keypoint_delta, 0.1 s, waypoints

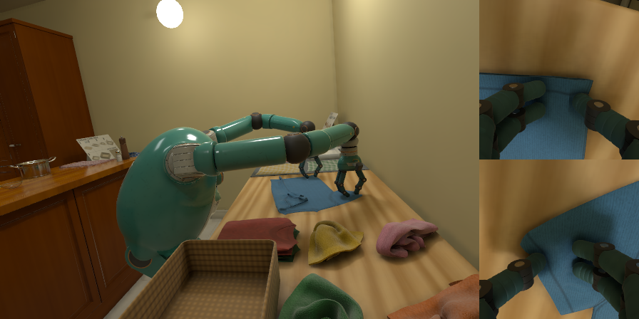R 389 358 957, 1 100 0, -99 1 -11, 24, tips 0 -21 145, 12 20 146, -12 20 146. L 317 358 1263, -1 100 0, 100 1 -4, 25, tips 0 21 145, 12 -21 146, -12 -20 147. Base. Camera 1156, -2 18 98, 99 12 0

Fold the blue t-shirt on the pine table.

R497504498490500501510500503t500505500i500495500m500495500 L496503501490500500512500500t500494500i500505500m500506500 B501500500
